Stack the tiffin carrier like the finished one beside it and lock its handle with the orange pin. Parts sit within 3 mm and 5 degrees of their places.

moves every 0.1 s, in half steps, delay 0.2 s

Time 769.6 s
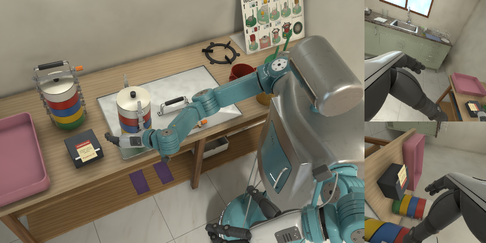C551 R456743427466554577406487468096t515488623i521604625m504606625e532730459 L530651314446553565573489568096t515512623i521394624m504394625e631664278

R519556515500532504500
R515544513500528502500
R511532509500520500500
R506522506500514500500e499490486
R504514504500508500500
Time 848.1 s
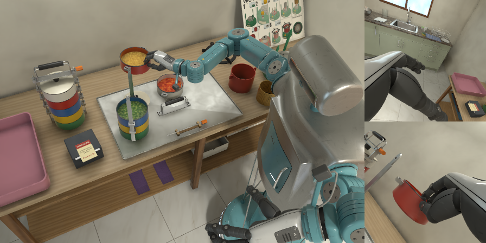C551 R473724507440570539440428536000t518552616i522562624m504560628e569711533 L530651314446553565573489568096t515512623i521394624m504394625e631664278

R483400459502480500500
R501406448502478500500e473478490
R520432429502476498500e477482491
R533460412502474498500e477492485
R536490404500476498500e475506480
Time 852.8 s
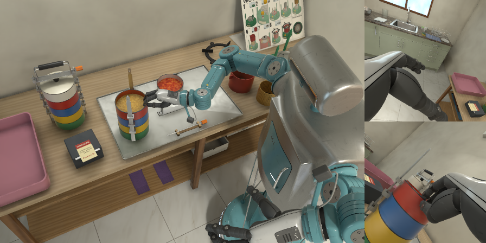C551 R476744467430570513430429507000t518553616i522564625m503562628e563727523 L530651314446553566573489568096t515512623i521394624m504394625e631664278

Rt500497501i500501500
R500498500t499487504i500506500m500507498
R500480500t498476507i499511500m501508498
R500462502t497478507i499509501m501506498
R505460512500508498500i499503501m500502499
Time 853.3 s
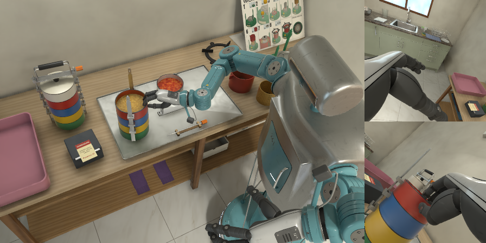C551 R476744467430570513430429507008t518545618i522569625m503566627e563727523 L530651314446553566573489568096t515512623i521394624m504394625e631664278

R510466527498516498500t499494502i499498500
R511476551498526498500t500497501i500496500e501482510
R510484572496532498500i500495500m500499500
R517496585496534498500i500496500
R528510590496534498500t500499500
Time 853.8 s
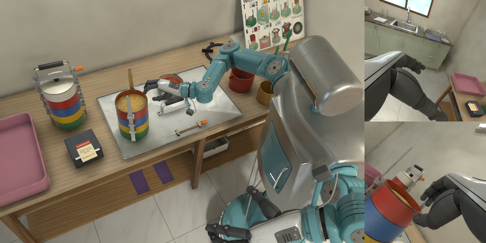C551 R478735475433571521431430518031t515525624i521573625m504570626e563723525 L530651314446553566573489568096t515512623i521394624m504394625e631664278

R539528588498528498500
R547542579498522498500
R553552573498518500500
R554558569500516500500
R558562565500512498500
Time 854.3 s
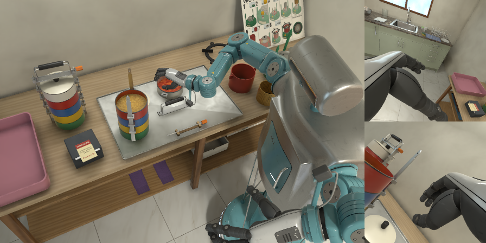C551 R488741498441573535437431537030t515524624i521570625m504569626e572716532 L530651314446553566573489568096t515512623i521394624m504394625e631664278

R558564561500510498500
R558564557498510498500
R553560553498508498500
R545550543500506500500
R536540534
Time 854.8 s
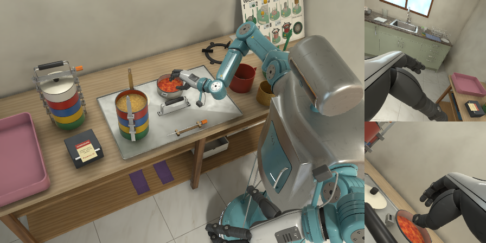C551 R504758515445573540441432544030t515524624i521570625m504569626e581707538 L530651314446553566573489568096t515512623i521394624m504394625e631664278

R526530524
R517520517500502498500
R508510507
hold
hold
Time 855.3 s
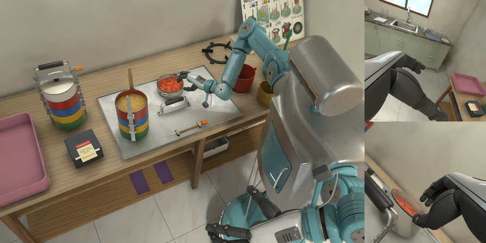C551 R511767522446574541442432545030t515524624i521570625m504569626e583704539 L530651314446553566573489568096t515512623i521394624m504394625e631664278

hold
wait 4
R498516498
R496530500
R498538500
R500538500
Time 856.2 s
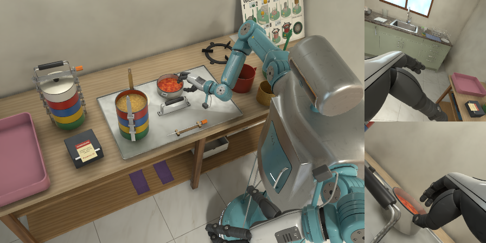C551 R511769522447574541442432545030t515524624i521570625m504569626e583705538 L530651314446553566573489568096t515512623i521394624m504394625e631664278

R500530500
R500520500
R500510500
hold
hold
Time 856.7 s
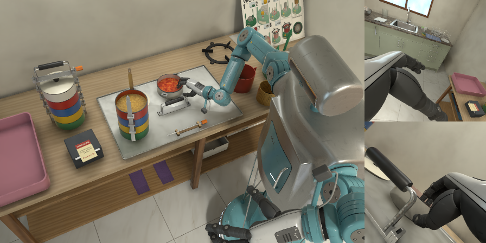C551 R511777522447574541442432545030t515524624i521570625m504569626e583712537 L530651314446553566573489568096t515512623i521394624m504394625e631664278

Rt501507500i500493500m500493500
Rt502518498i500486496m500491500
Rt504526492i500485495m500491500
Rt504526490i500485494m500493499
Rt504525488i499486493
Rt504525486m501494499
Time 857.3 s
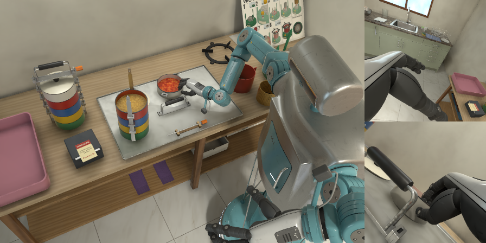C551 R511777522447574541442432545003t518542621i521558622m504561626e583712537 L530651314446553566573489568096t515512623i521394624m504394625e631664278

Rt504526483m501491498
Rm501489496
Rt503521486i500486495m500487495
Rt503518489i500485494m500486493
Rt503516490
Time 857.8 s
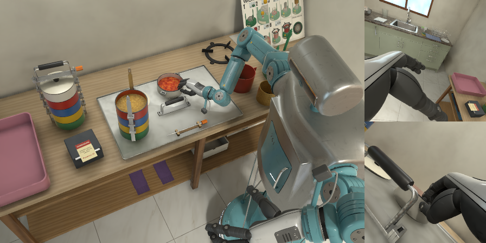C551 R511777522447574541441433545000t518551617i521561623m505559627e583712537 L530651314446553566573489568096t515512623i521394624m504394625e631664278

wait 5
R502496500
hold
hold
hold
R498478498
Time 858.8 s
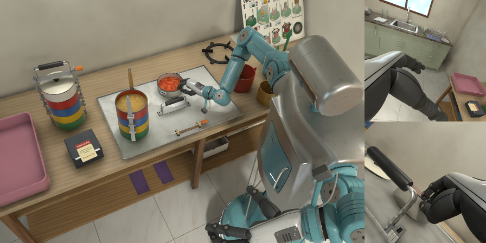C551 R511777522447574541441433545000t518551616i523561624m504559627e583712537 L530651314446553565573489568096t515512623i521394624m504394625e631664278

R496454498
R484430495m500497497
R469414490t502514492i499489496m500496497
R459406484502498502500m500496496
R455406481502496502500t502513492m500492495
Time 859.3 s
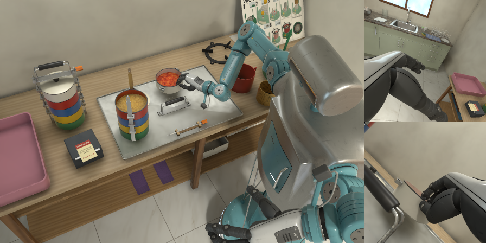C551 R508766522447574541441433545000t518552616i523561624m504560627e583706538 L530651314446553565573489568096t515512623i521394624m504394625e631664278

R451408479
R449408477500496502500
R450410475500496502500
R452410475502494502500
R452410471502494502500
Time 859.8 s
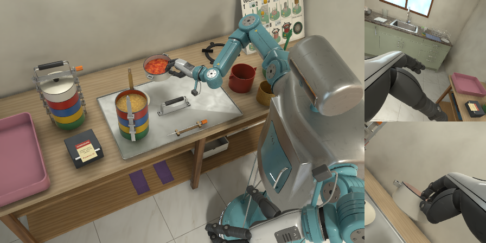C551 R495742516446574540440433544000t518552616i524562624m504561626e582698539 L530651314446553565573489568096t515512623i521394624m504394625e631664278

R454408469500494504500e471526490
R458408465500492504500e463528484
R460408462502490502500e455532479
R465410458502490502500e446528475
R469412452502488502500
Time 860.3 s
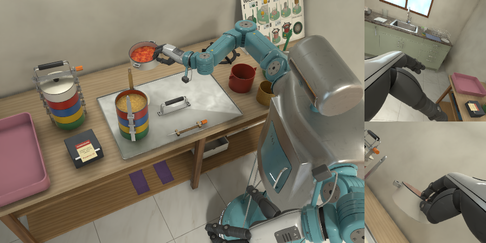C551 R483718508444574536438433540000t518552616i524562624m504561626e575703536 L530651314446553565573489568096t515512623i521394624m504394625e631664278

R476416441502484502500
R486422433500482502500
R497442422500476502500
R505464412500472504500
R506494409500472502500
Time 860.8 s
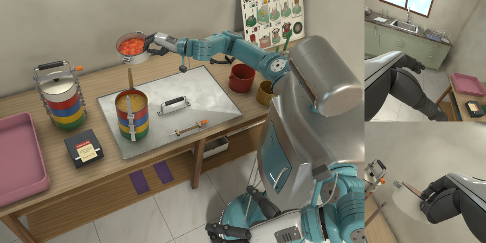C551 R476696492440575528432433531000t518552616i524562624m504561626e559709528 L530651314446553565573489568096t515512623i521394624m504394625e631664278

R503516414500474502500e479514479
R500528430502476502500
R497526446500482502500
R496522464500488502500
R497514476500492502500
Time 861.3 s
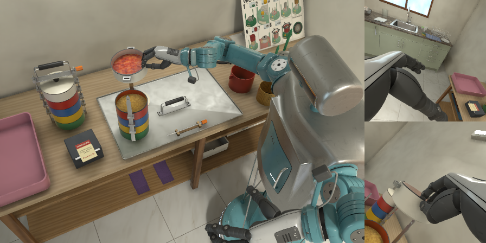C551 R476698470434574514427433514000t518552616i524562624m504561626e551712521 L530651314446553565573489568096t515512623i521394624m504394625e631664278

hold
R502500496
hold
hold
R500504502494500504500
R500512504491498509500
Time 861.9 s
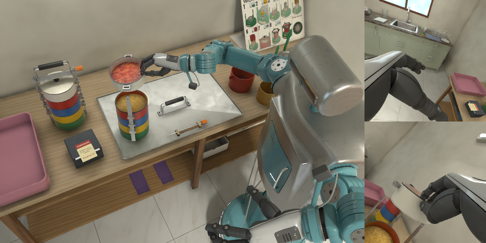C551 R476701466434574510427433511000t518552616i524562624m504561626e550715519 L530651314446553565573489568096t515512623i521394624m504394625e631664278

R502522506487498511500
R504528504485498511500
R502536502
R500540500496500504500
R500536500
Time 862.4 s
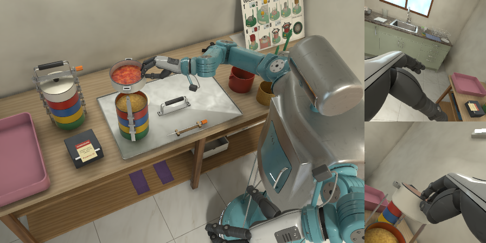C551 R476705466429571502430430516000t518552616i524563624m503561626e555718523 L530651314446553566573489568096t515512623i521394624m504394625e631664278

R502526500
R502520500
R502514500
R500508500
hold
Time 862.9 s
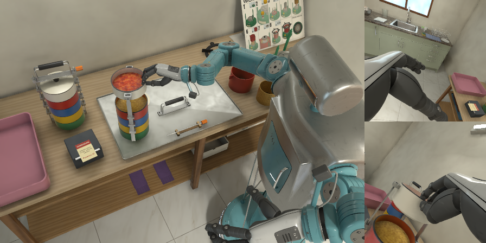C551 R476714466429570501431430518000t518552616i524563624m503561626e559721524 L530651314446553566573489568096t515512623i521394624m504394625e631664278

hold
R502498500
R502502500
R502518500
R500538500498500504500
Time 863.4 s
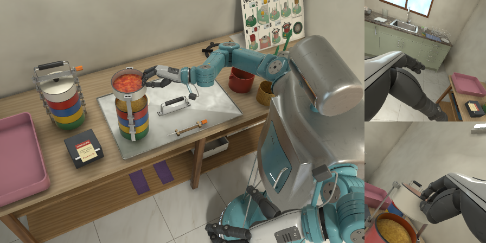C551 R476715466429570501431430518000t518552616i524563624m503561626e560722524 L530651314446553566573489568096t515512623i521394624m504394625e631664278

R500554500e518512507
R500558500
R502548500
R502534500
R502522500
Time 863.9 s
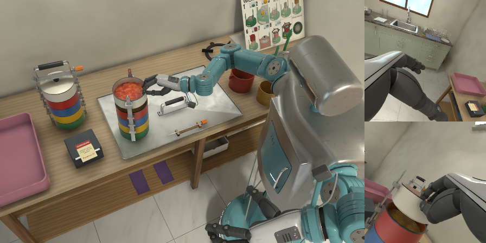C551 R475728466428569501432429518000t518552616i524563624m503561626e563724525 L530651314446553566573489568096t515512623i521394624m504394625e631664278

R500516500
R500508500
hold
hold
R500502500500500500500t501507496i499493498m500495498
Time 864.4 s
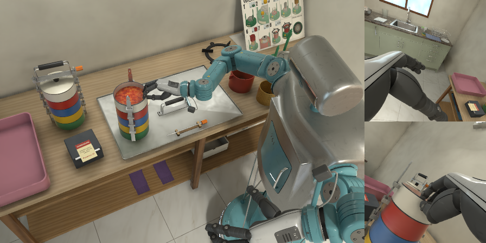C551 R476733466428569500432429518000t518552615i524563624m503561626e565727524 L530651314446553565573489568096t515512623i521394624m504394625e631664278

Rt500501500i500499500m500499500
Rt500499500i500501500m500501500
Rt500498501i500501500m500501500
Rt500497500i500501499m500502499
Rt500496501i500502500m500502500
Rt498480506i499509500m500509499
Rt498472508i498513501m501510499
Ri498509501
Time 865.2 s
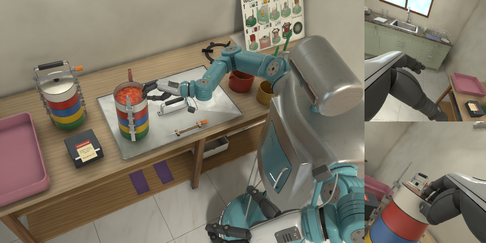C551 R476733466428569500432429518002t518549616i524566625m503565626e565727524 L530651314446553566573489568096t515512623i521394624m504394625e631664278

Rt499486503i498503500m500503499
Rt499494501i499498500
Ri499496500
hold
hold
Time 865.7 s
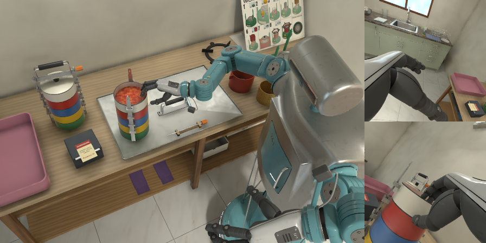C551 R476733466428569500432429518038t515522624i522576625m504574625e565727524 L530651314446553566573489568096t515512623i521394624m504394625e631664278

hold
R500498500
R500490500
R500472500
R503460510502498500500
R508460528504498500500
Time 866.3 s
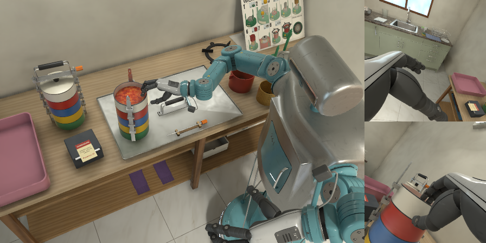C551 R476731466428569500432429518037t515521624i521573626m504573625e565727524 L530651314446553566573489568096t515512623i521394624m504394625e631664278

R509472554508496500500
R503492580514490497500
R490512593520486497500
R476528594524482499500
R465540586528480498500
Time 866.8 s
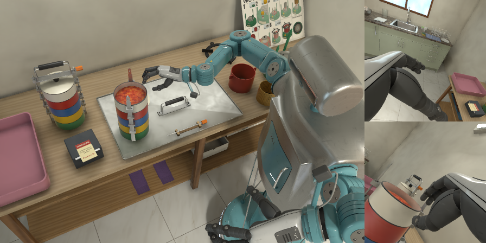C551 R477725480428570502431428508037t515521624i521573626m504573625e572713533 L530651314446553566573489568096t515512623i521394624m504394625e631664278

R460548575530480496500
R456552563530480496500
R453554555530478496500
R455554547530478496500
R456554539530480496500
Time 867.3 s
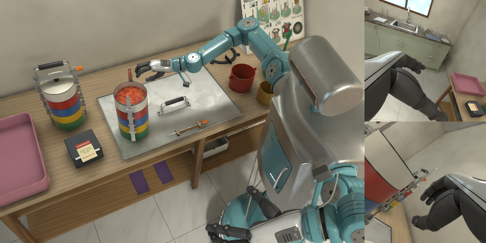C551 R467737501430571508430433477037t515521624i521573626m504573625e579701538 L530651314446553566573489568096t515512623i521394624m504394625e631664278

R458556533530480498500
R462554528530480498500
R467554522530480496500
R475550516530480496500
R483548511530480496500
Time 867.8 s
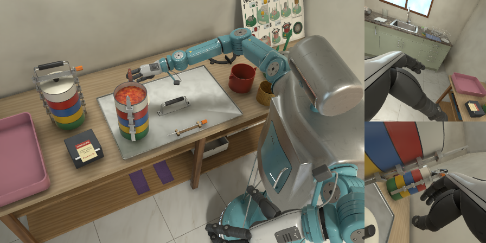C551 R455752511430570514435446446037t515521624i521573626m504574625e573712534 L530651314446553565573489568096t515512623i521394624m504394625e631664278

R491546509530480496500
R500540504530480496500
R508536500530478496500
R514530497528480496500e500506498
R518524495528480498500e504500502
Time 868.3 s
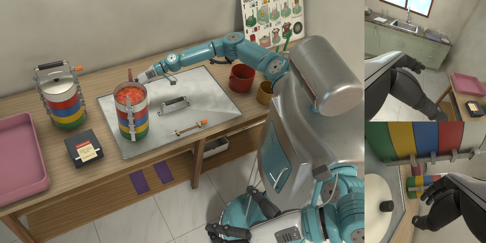C551 R453764513429568520447467422037t515521624i521573626m504574625e566715530 L530651314446553565573489568096t515512623i521394624m504394625e631664278

R520518493526482498500e504492504
R516512495520486497500
R512510497516490497500
R508506498510492499500
R506504498506496500500
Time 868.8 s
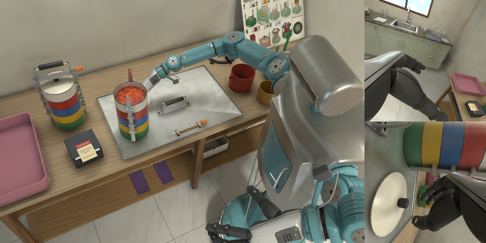C551 R457769512427564523460487409037t515521624i521573626m504573625e566714530 L530651314446553566573489568096t515512623i521394624m504394625e631664278

hold
hold
hold
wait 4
R498514500
R496526500
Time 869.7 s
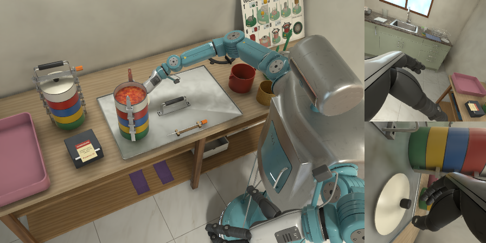C551 R458770512427564524462491408037t515521624i521573626m504573625e566713531 L530651314446553566573489568096t515512623i521394624m504394625e631664278

R498534500
R498532500
R500526500
R500516500
R500508502
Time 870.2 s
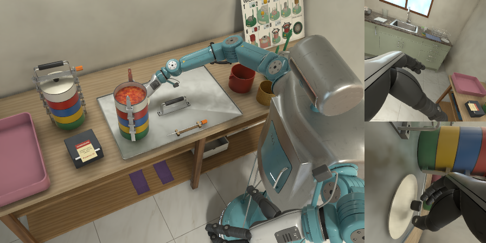C551 R457777512427564524462491408037t515521624i521573626m504573625e565718529 L530651314446553566573489568096t515512623i521394624m504394625e631664278

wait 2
R500500498
Rt501507501i500493500m501493501
Rt501511501i501492500m500492500
Rt502518497i501487497m500488495
Rt503521495i500487496m500488495
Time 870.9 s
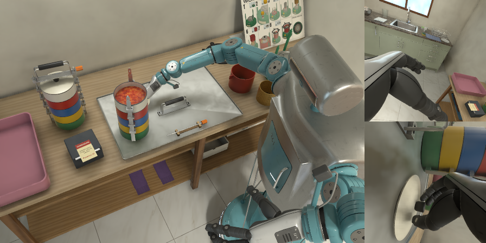C551 R457778512427564524462491408031t516524625i521570626m504570625e565720528 L530651314446553566573489568096t515512623i521394624m504394625e631664278

Rt503522494i500487496m501488495
Rt502522493i500487496m501489494
Rt501523492m501489494
Rt501523491
hold
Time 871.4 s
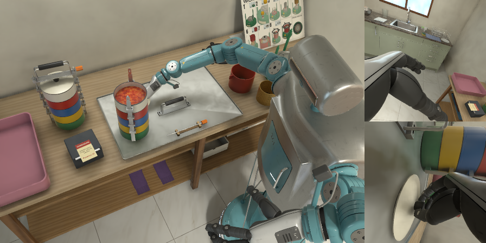C551 R457778512427564524462491408013t517534624i524564625m504559621e565720528 L530651314446553566573489568096t515512623i521394624m504394625e631664278

Ri497487496
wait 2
R500480500502498500500
R496454500
R480422505500498500500
R468404506500496500500
R464396508500494500500
R466394508
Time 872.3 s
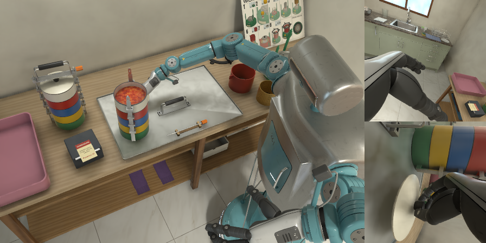C551 R456769512426564523464492407012t518535624i524565625m504559621e564714530 L530651314446553566573489568096t515512623i521394624m504394625e631664278

R472392504500496500500
R478390499500496500500
R484388495498496500500
R488388493498496500500
R495390488500494500500
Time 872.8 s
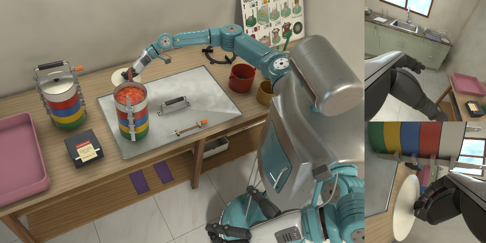C551 R447740513426564520468492406012t518535624i524565625m504559621e560703529 L530651314446553565573489568096t515512623i521394624m504394625e631664278

R501390482
R506392474500496500500
R512396463500494502500
R521406449500494502500
R528422432500496500500
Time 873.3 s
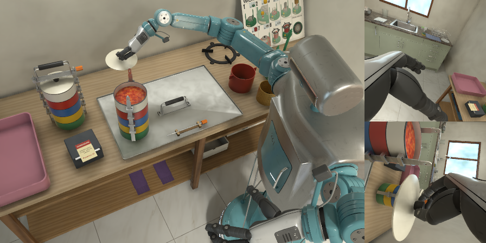C551 R447711509425564516472491405012t518535624i524565625m504559621e556694528 L530651314446553565573489568096t515512623i521394624m504394625e631664278

R531454416500494500500
R532486404500494500500
R530516402500494500500
R526534408
R519540425498496500500
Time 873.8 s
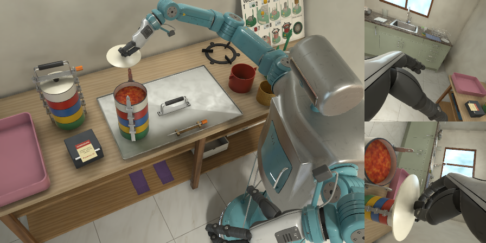C551 R453694489424564513476492403012t518535624i524565625m504559621e556690527 L530651314446553566573489568096t515512623i521394624m504394625e631664278

R514536441498496500500
R510528459
R506518474500496500500
R503508488
hold
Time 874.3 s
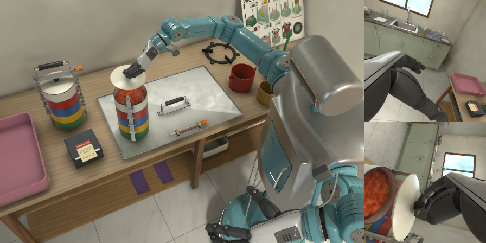C551 R458703471423563511479491403012t518535624i524565625m504559621e556692527 L530651314446553565573489568096t515512623i521394624m504394625e631664278

hold
hold
hold
R498516502498500494500e500496500
R496536504495500490500
R498552504496500492500
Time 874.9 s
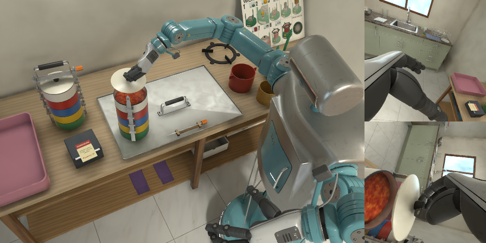C551 R459704469423563509481491402012t518535624i524565625m504559621e555692527 L530651314446553565573489568096t515512623i521394624m504394625e631664278

R500560502
R500554500
R500542500
R500530500
R500520500
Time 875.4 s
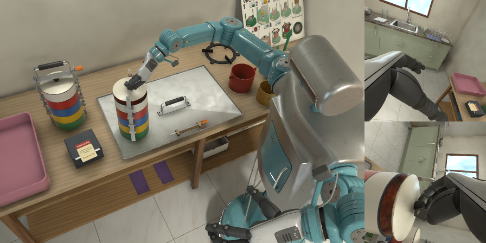C551 R458717470427568508480490403012t518535624i524565625m504559621e556695527 L530651314446553566573489568096t515512623i521394624m504394625e631664278

R502510500
hold
R500504500
hold
Rt501517494i498490497m501492496
Rt500506498i499496499m500497498
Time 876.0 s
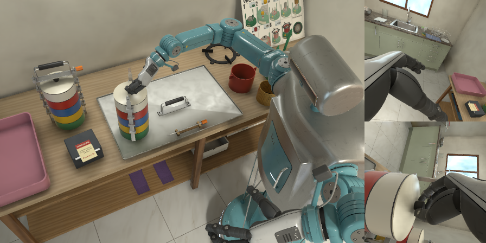C551 R458722470426567508480489403014t518534624i523566625m504559621e557696528 L530651314446553566573489568096t515512623i521394624m504394625e631664278

Rt500499500i500501500m500501500
Rt500499500i500501500
R500500500t500498500i500502500m500502500
R500484500t500498500i500502500m500503501
R502466498t500492500i500505500m500508502
R511458487t499488500i499508500m500512503
R520464473t498490500i498505500
R524484460i498501500
R521502455m500502501
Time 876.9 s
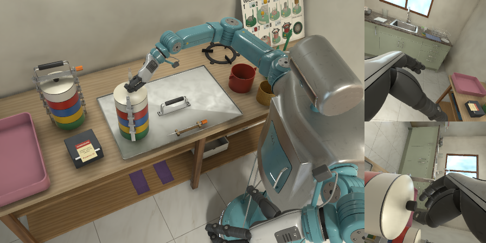C551 R459716469427568508480490403028t517527624i523572625m504567623e556695528 L530651314446553566573489568096t515512623i521394624m504394625e631664278

R514510463
R507510476
R503506488
hold
hold
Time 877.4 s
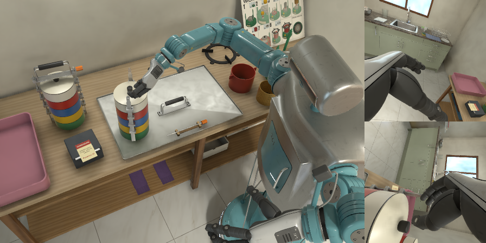C551 R464715459427568508480490403037t516521624i521573625m504573625e554695526 L530651314446553566573489568096t515512623i521394624m504394625e631664278

R500500500
B500500499
B501503492
B502508478
B503514462
B504519449
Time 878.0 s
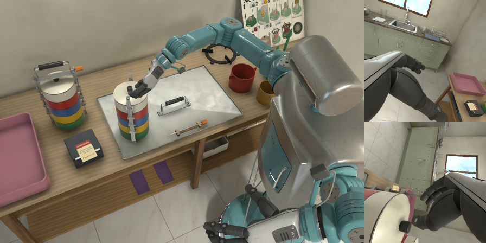C551 R465716461427568509478490403037t516521624i521573625m504573625e555695526 L528651315448553566574490567096t515512623i521394624m504394625e630664278

B505522439
B505524433
B505525432
B505524435
B505521441
